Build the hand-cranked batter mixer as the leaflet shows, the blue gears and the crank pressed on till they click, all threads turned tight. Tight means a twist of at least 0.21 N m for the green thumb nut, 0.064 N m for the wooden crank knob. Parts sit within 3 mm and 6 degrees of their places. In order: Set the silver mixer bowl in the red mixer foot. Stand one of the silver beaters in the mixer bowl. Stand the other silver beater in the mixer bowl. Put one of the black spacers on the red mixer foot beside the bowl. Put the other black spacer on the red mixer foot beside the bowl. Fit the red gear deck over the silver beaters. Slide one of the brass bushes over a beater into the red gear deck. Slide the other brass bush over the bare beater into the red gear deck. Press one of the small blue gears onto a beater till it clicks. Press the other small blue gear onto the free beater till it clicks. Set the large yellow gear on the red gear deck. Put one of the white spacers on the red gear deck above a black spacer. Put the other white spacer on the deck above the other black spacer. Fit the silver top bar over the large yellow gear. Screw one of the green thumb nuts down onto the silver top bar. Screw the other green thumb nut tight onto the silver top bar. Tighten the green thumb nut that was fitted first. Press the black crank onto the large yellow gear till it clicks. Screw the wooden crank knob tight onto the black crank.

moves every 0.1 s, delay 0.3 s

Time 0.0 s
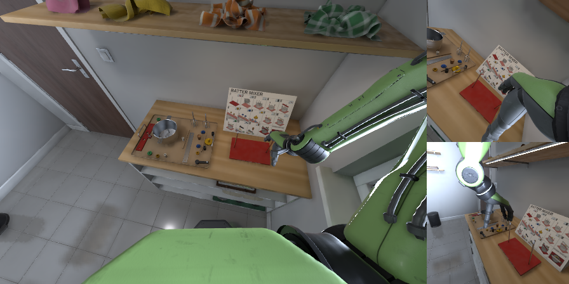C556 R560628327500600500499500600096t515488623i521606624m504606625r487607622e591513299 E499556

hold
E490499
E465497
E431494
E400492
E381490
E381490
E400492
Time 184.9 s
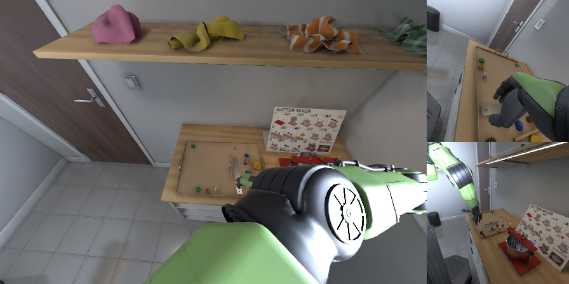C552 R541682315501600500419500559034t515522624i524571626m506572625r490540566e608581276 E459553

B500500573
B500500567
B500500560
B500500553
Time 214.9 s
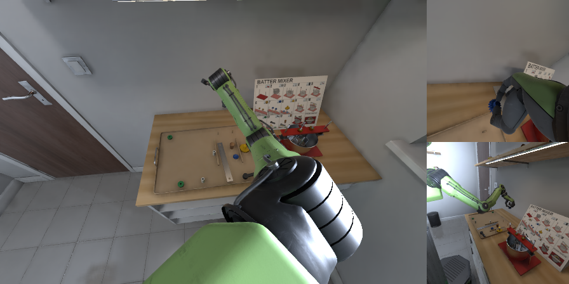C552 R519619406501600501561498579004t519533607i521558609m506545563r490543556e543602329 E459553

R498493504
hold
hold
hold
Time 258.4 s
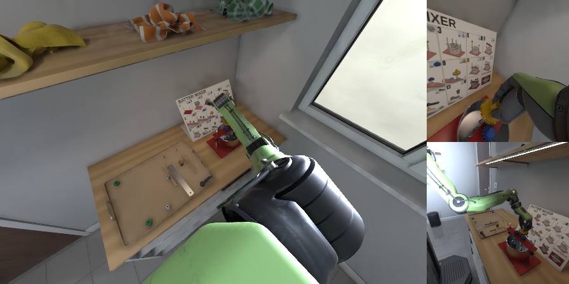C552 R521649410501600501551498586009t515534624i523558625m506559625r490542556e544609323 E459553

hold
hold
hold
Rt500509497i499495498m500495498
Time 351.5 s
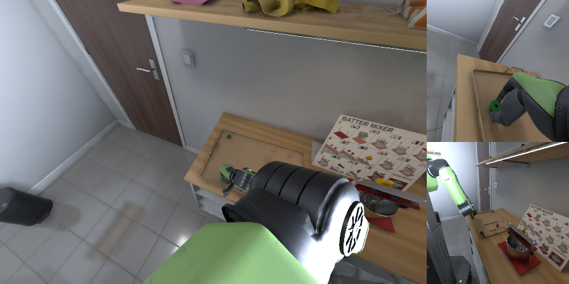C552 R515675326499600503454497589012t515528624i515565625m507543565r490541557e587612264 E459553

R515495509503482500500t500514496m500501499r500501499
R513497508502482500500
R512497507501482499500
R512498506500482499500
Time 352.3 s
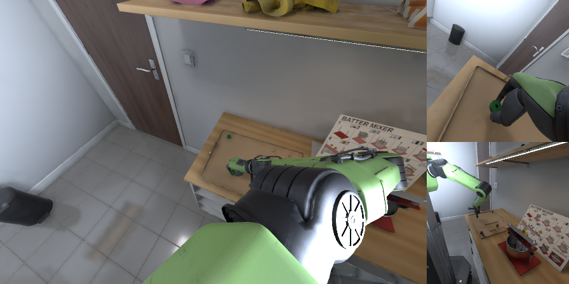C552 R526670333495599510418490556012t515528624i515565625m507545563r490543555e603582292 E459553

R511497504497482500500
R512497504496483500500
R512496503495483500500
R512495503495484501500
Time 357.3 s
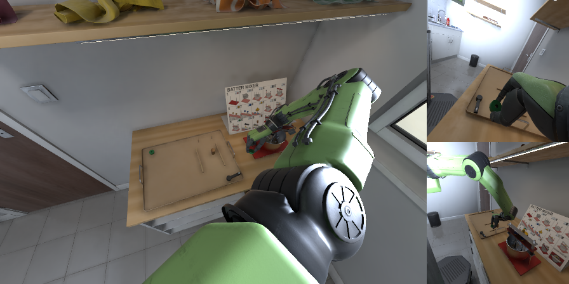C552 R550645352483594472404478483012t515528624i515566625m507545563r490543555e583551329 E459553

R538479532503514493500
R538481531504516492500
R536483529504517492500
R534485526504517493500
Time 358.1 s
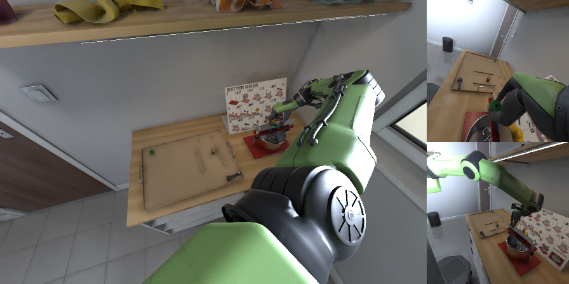C552 R579628379489598483402492518012t515528624i515566625m507545563r490543555e585551328 E459553

R529492518504518495500
R528493516504518495500
R527495514504518496500
R525496513504517496500
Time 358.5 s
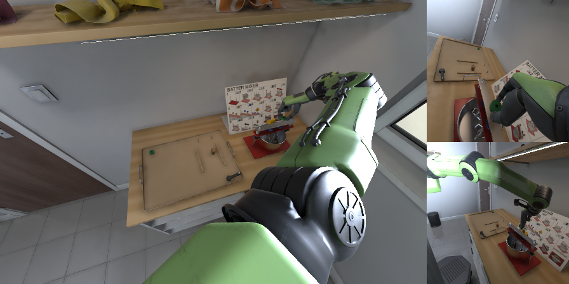C552 R592624388494599490409499542012t515528624i515566625m507545563r490543555e587552326 E459553

R523498511504516497500
R520500508503514498500
R517503505502513499500
R513505502501511499500
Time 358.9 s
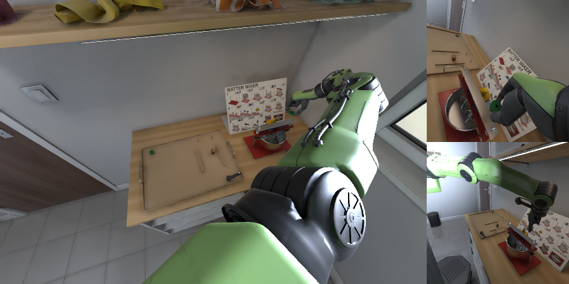C552 R603621394498600496422501563012t515528624i515566625m507545563r490543555e588553325 E459553

R508509501501508500500
R502512500501505500500
R500509500
R500503500500501499500
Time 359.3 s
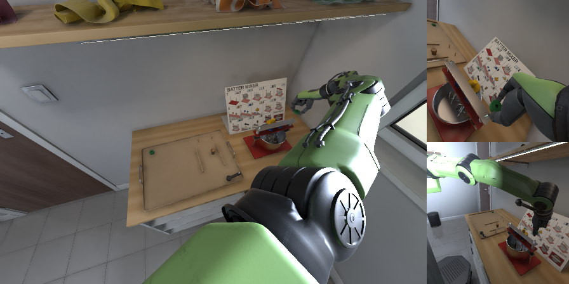C552 R610622396500600499435500576012t515528624i515566625m507545563r490543555e589555324 E459553

hold
hold
hold
hold
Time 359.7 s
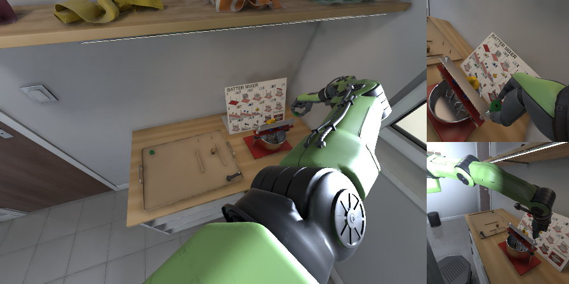C552 R611626396500600500439500579012t515528624i515566625m507545563r490543555e590556323 E459553

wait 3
R500504499500503501500
R500508499499506502500
R501511500499508502500
R501512500500507501500
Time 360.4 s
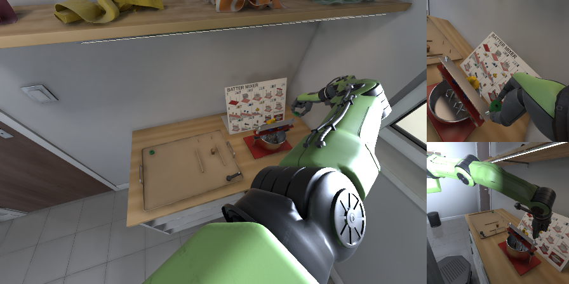C552 R611626397500600500439500579012t515528624i515566625m507545563r490543555e590556323 E459553

R500511500500506500500
R500509500500505500500
R499505500
hold
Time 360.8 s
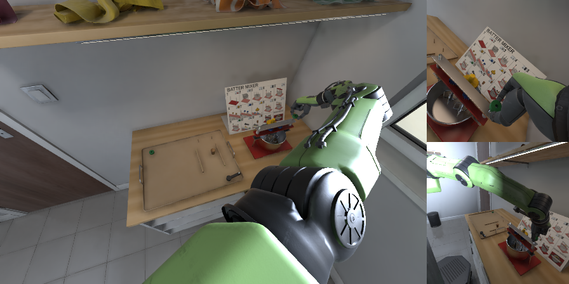C552 R611630396498600499447500585012t515528624i515566625m507545563r490543555e591557322 E459553

hold
R500503499
R499507499501501499500
hold
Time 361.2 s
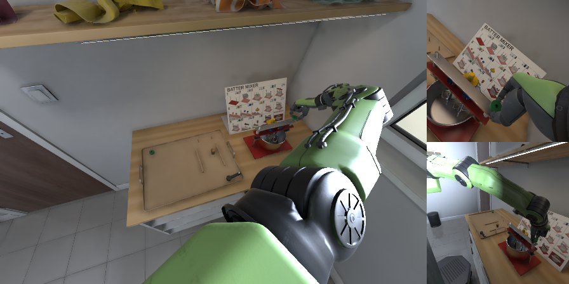C552 R611632396498600499450500587012t515528624i515566625m507545563r490543555e591557321 E459553

hold
hold
Rm500500501
Rt500501499i500499499m500500502r500499502
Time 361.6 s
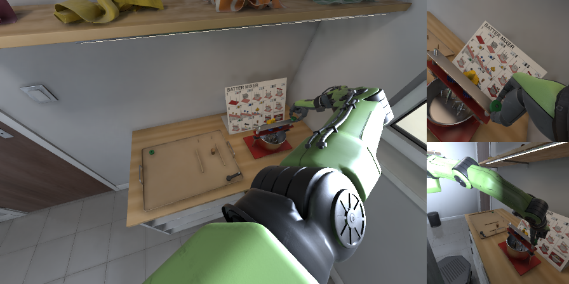C552 R611634396498600500451500587012t514528624i515566625m507545563r490543555e592558321 E459553

Rt500495500i501505500
Rt496496500i504504500m500500503r500499503
Rt489500500i510500500
Rt485505500i514495500m500500502r500500502
Rt486508500i513492500m500500502
Rt494509500i506492500r500500501
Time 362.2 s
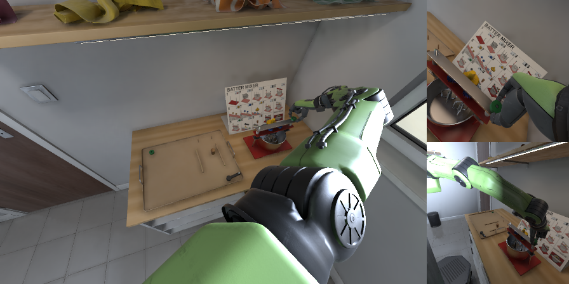C552 R611634396498600500451500587017t513525624i516569625m507545565r490542558e592558321 E459553

R500500499t504512499i498489498r500500501
Rt511515499i492486496
Rt514509500m500500501r500500501
hold
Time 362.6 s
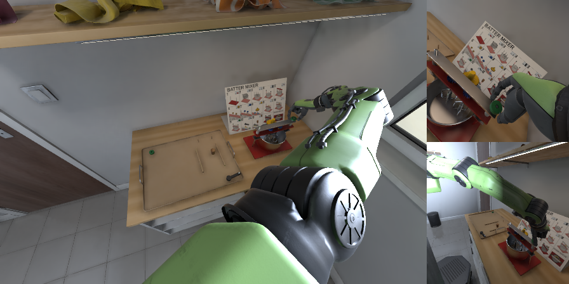C552 R611634396498600500451500587007t497531624i532562625m507545568r490542559e592558321 E459553

Rt513508499i494490496
Rt513509498r500500501
Rt513510497i493489495
Rt513511496i493488495
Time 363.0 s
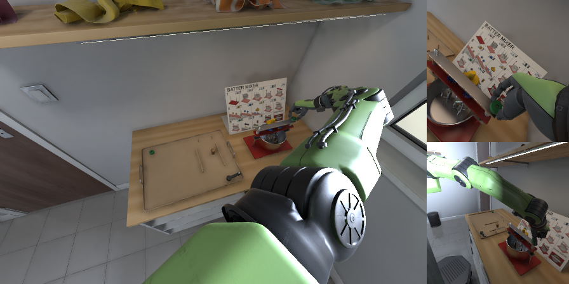C552 R611634396499600500451500587003t501534625i528560625m507545568r490542560e592558321 E459553

Rt514513496
Rt513514495i495487495
hold
Rt505499500i496501500m500500501
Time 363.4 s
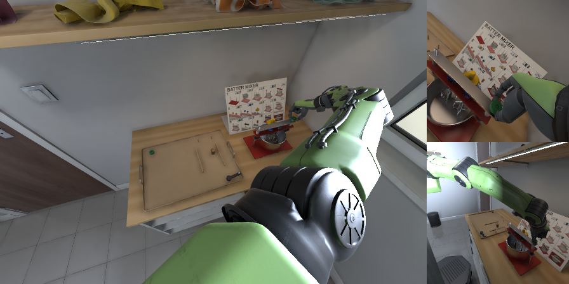C552 R611634396498600500451500587008t505531624i523563625m507545569r490542561e592558321 E459553

Rt502497500i498503500
Rt501495500i499505500
Rt499497499i502503499
Rt493499500i508501500
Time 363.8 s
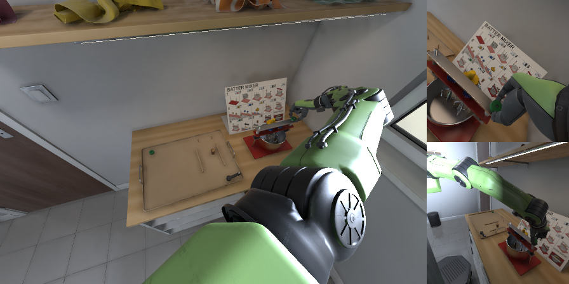C552 R611634396498600500451499587012t513528624i516566625m507545569r490542561e592558320 E459553

Rt487504500i513496500
Rt485508500i514493500
Rt490509500i508491500
Rt500511500i501490499
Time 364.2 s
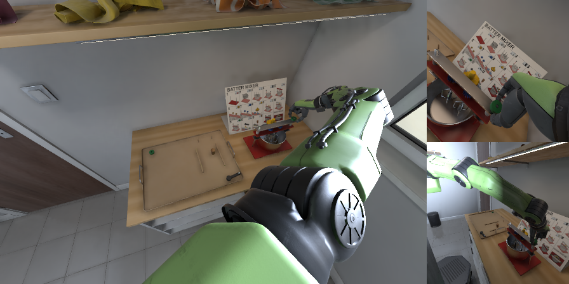C552 R611634396498600500451500587018t511524624i518570625m507545570r490542561e592558321 E459553

Rt509514499i494487497
Rt512515498i492486495
Rt513508499i493489496
hold
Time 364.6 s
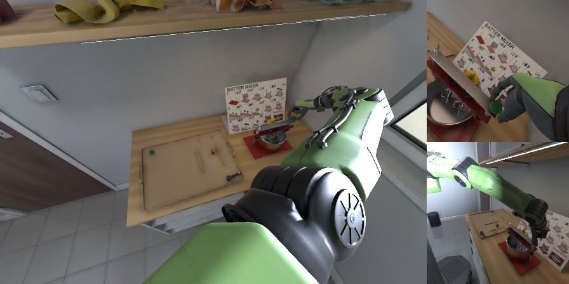C552 R611634396498600500451500587005t497533625i531561625m507545570r490542561e592558321 E459553

Rt513508498i494489496
Rt514510497i494489495
Rt514511496i493489495
Rt514513496i493488495
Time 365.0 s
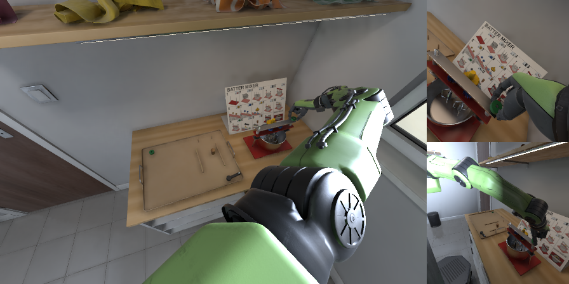C552 R611634396498600500451500587004t501534625i528560625m507545570r490542561e592558321 E459553

Rt513514495i494487495
Rt512515495i496486495
hold
Rt503499500i498502500
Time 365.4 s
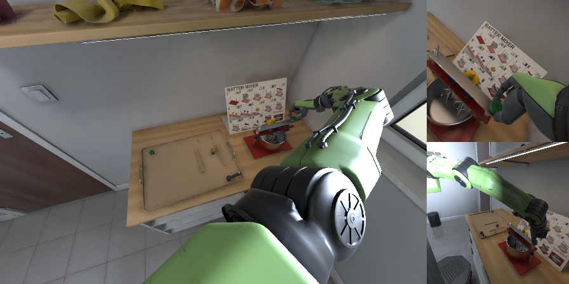C553 R611634396498600500451499587010t507529624i521564625m507545570r490542561e592558320 E459553

Rt501496500i499504500
Rt499496500i500504500
Rt495498500i505502500
Rt488502500i511498500
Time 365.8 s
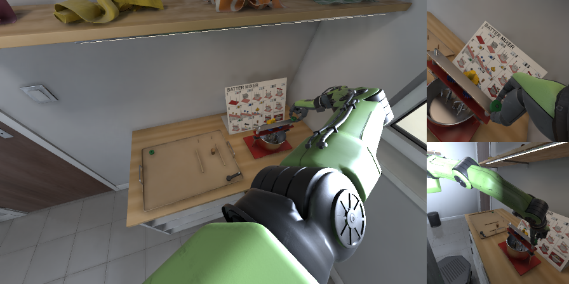C553 R611635396498600500451499587013t514527624i515566625m507545570r490542561e592558320 E459553

Rt485507500i515494500
Rt487508499i512492499
Rt496510499i504491499
Rt506513499i496488498
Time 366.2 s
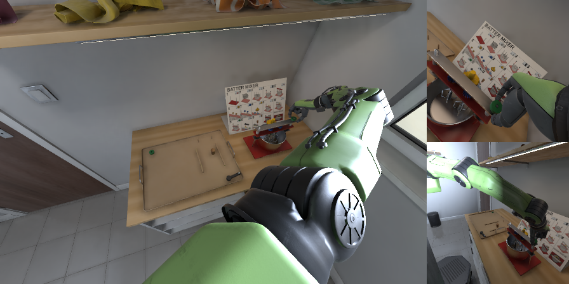C552 R611634396498600500451500587018t508524625i521569625m507545570r490542561e592558321 E459553

Rt512515498i492486496
Rt514509500
Rt513509499i494489496
Rt513509499i494489496
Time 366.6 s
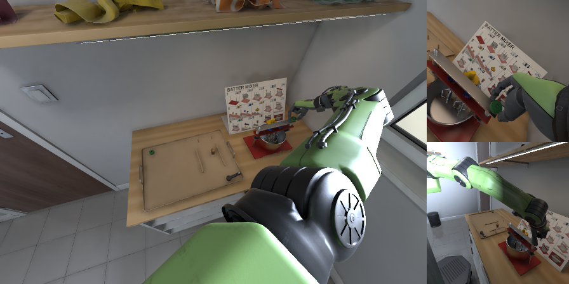C552 R611634396498600500451500587003t498534624i531560625m507545570r490542561e592558321 E459553

Rt513510497i493489495
Rt514511497i492489495
Rt515512496i493488495
Ri494487495
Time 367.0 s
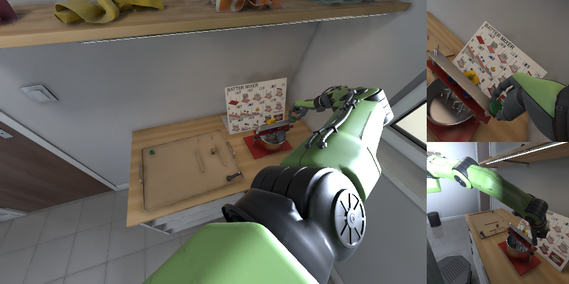C552 R611634396498600500451500587004t501533624i528560625m507545570r490542561e592558321 E459553

Rt513515495i495486495
Rt512516495
Rt505500499i496500499
Rt503498500i499503500
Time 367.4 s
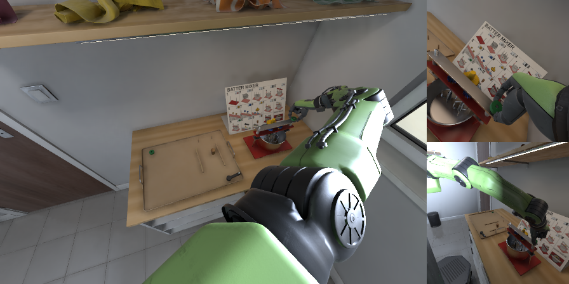C552 R611634396498600500451500587011t507529624i521565626m507545570r490542561e592558321 E459553

Rt501496500i500504500
Rt498498500i504502500
Rt491500500i509499500
Rt486505500i514495500
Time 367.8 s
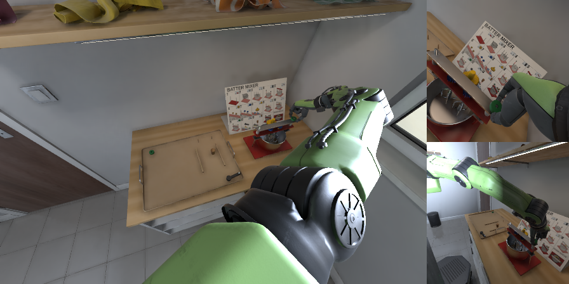C552 R611634396498600500451499587015t513526624i515568625m507545570r490542561e592558320 E459553

Rt485508500i513492500
Rt492509499i507492499
Rt502511499i499490498
Rt510514498i493487496
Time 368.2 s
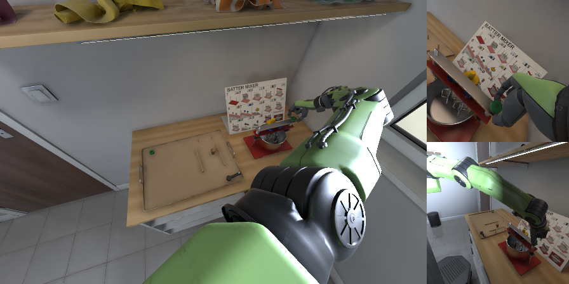C552 R611634396498600500451500587016t505525624i524568625m507545570r490542561e592558321 E459553

Rt512514498i492485495
Rt513509500i493489497
Rt514508499
R500500500t514509498i493489495
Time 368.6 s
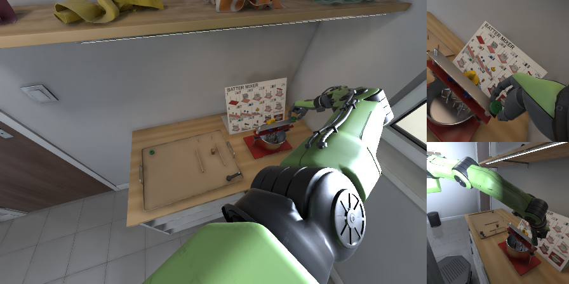C552 R611634396498600500451500587002t499535624i530560625m507545570r490542561e592558321 E459553

Rt513511497i493488495
Rt513512496i493487494
Rt513514496i494487495
Rt512515495i495486495
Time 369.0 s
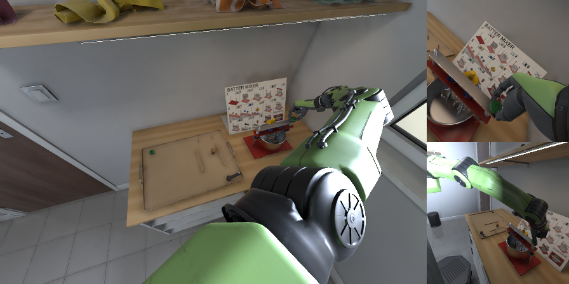C552 R611634396498600500451499587006t503532625i527562626m507545570r490542561e592558321 E459553

Rt511516495
hold
Rt501498499i498502500
Rt500495499i499505500
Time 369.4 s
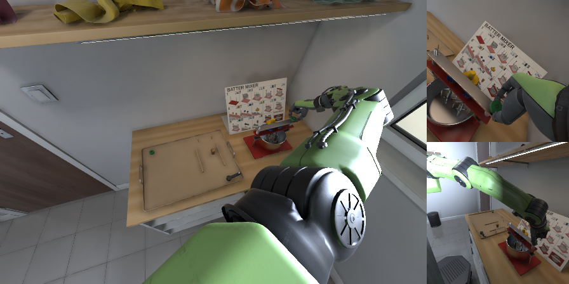C552 R611634396499600500451499587011t511529625i518565625m507545570r490542561e592558321 E459553

Rt498496500i501504500
Rt493498500i506501500
Rt487503500i512497500
Rt485507500i515493500
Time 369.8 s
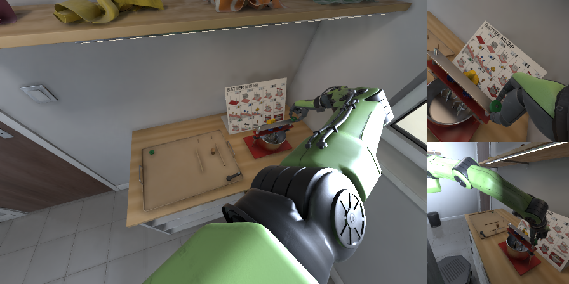C552 R611634396499600500451499587015t514526624i515568625m507545570r490542561e592558320 E459553

Rt489509500i510492500
Rt498510500i502491499
Rt508513499i495488497
Rt512515498i492485495
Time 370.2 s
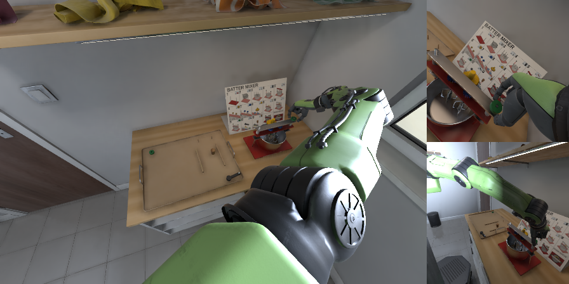C552 R611635396499600500451500587014t502527624i527567625m507545570r490542561e592558321 E459553

Rt513509499i494489496
Ri494490496
Rt513508499i494490496
Rt513509497i493489495
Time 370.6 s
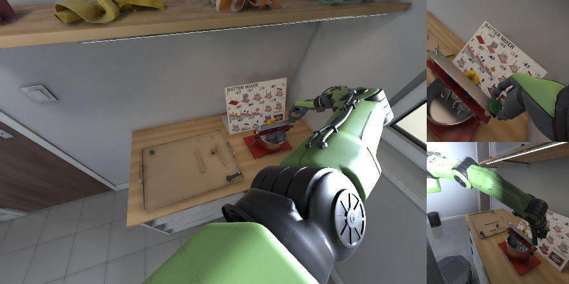C552 R611634396499600500451500587001t500536624i529559625m507545570r490542561e592558321 E459553

Rt513511496i493489495
Rt513512496i493488495
Rt513514495i494487495
Rt512515495i496486495
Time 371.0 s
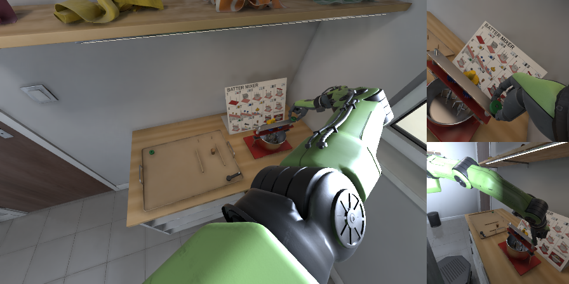C552 R611634396499600500451499587006t503532625i526562625m507545570r490542561e592558321 E459553

hold
Rt503499500i498501500
Rt501496500i499504500
Rt500496500i499505500
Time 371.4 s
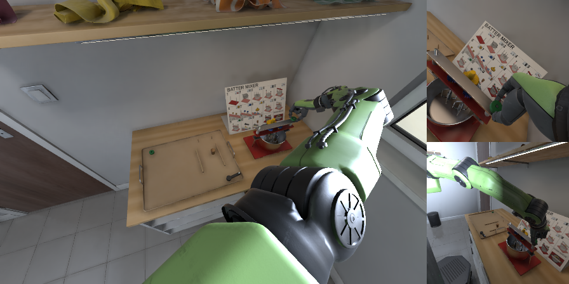C553 R611635396499600500451499587011t511528624i517565625m507545570r490542561e592558320 E459553

Rt496497500i503503500
Rt490501500i510499500
Rt485506500i514494500
Rt486508500i513492500
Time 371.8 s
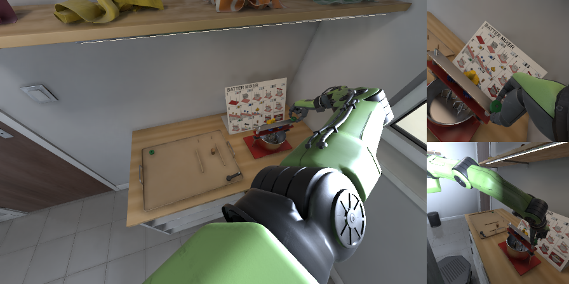C552 R611634396498600500451499587017t514525624i515569625m507545570r490542561e592558321 E459553

Rt494509499i506492499
Rt505512499i498489498
Rt512515498i493486496
Rt514509500i493488497
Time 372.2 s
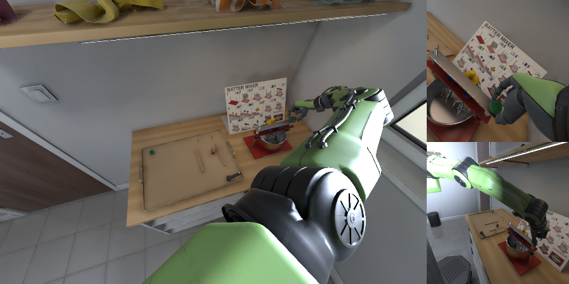C552 R611634396499600500451500587012t499528625i529565625m507545570r490542561e592558321 E459553

Rt512508499
Rt512508499i493489496
Rt513509498i493489495
Rt513510497i492489495
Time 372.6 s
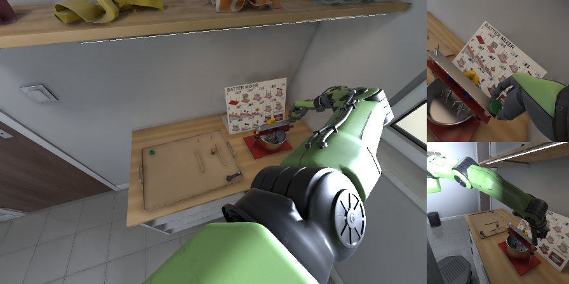C552 R611634396499600500451500587002t501535624i529559625m507545570r490542561e592558321 E459553

Rt514512496
Rt514513496i494488495
Rt512515495i495487495
Rt511516495
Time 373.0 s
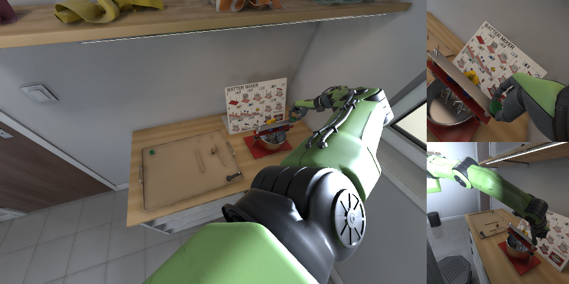C552 R611634396499600500451499587007t504531625i525562626m507545570r490542561e592558321 E459553

Rt504500499i496501499
Rt502498499i498503499
Rt501496500i499504500
Rt498497500i502503500
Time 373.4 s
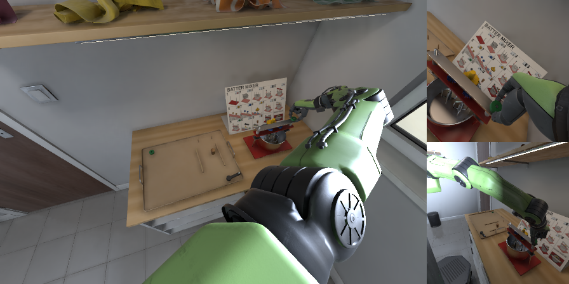C552 R611634396498600500451499587012t512528625i516565625m507545570r490542561e592558321 E459553

Rt492499500i508500500
Rt486504500i513496500
Rt485508500i514493500
Rt491509500i509492500
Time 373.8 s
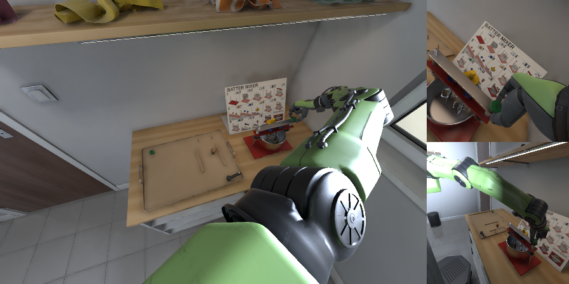C552 R611634396498600500451499587018t513524624i515570625m507545570r490542561e592558321 E459553

Rt501511500i501490499
Rt509514499i494487497
Rt512514498i492485496
Rt513509499i493489496
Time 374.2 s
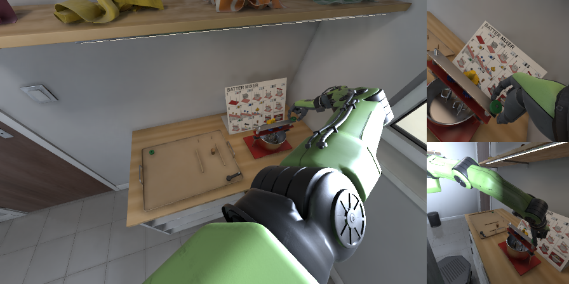C552 R611634396499600500451500587009t497530624i531564625m507545570r490542561e592558321 E459553

hold
Rt514509498i494489495
Rt514510497i494489495
R500500499t514511496i493489495
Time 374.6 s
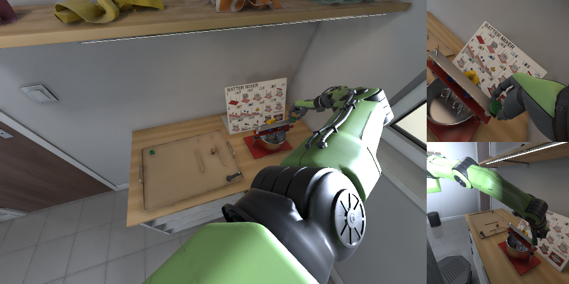C552 R611634396499600500451500587003t500535624i528560626m507545570r490542561e592558321 E459553

Rt514513496i493488495
Rt513514496i494487495
Rt513515495i496486495
Ri498485495
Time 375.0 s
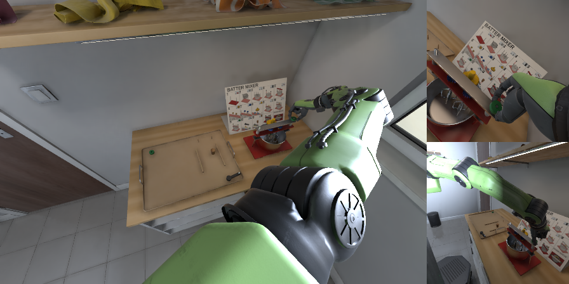C552 R611635396499600500451499587008t504531624i524563625m507545570r490542561e592558320 E459553

Rt504499499i498501499
Rt501496500i499504500
hold
Rt495498500i505502500
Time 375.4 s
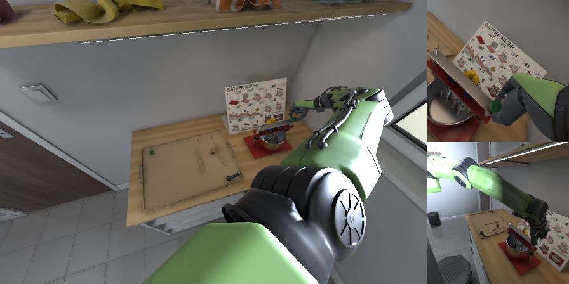C553 R611635396499600500451499587013t513528624i516566625m507545570r490542561e592558320 E459553

Rt489502500i511498500
Rt485506500i515494500
Rt487508500i512492500
Rt496510499i504491499
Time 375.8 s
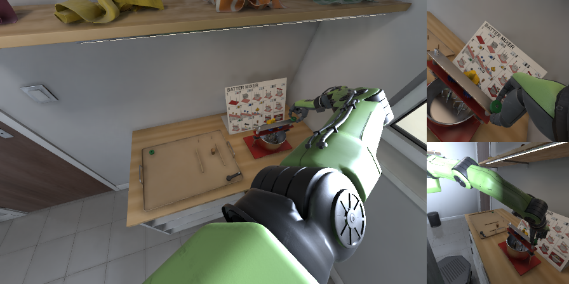C552 R611634396499600500451499587018t513524624i516570625m507545570r490542561e592558321 E459553

Rt506513499i496488498
Rt512515498i492485496
Rt514509499i493488496
hold
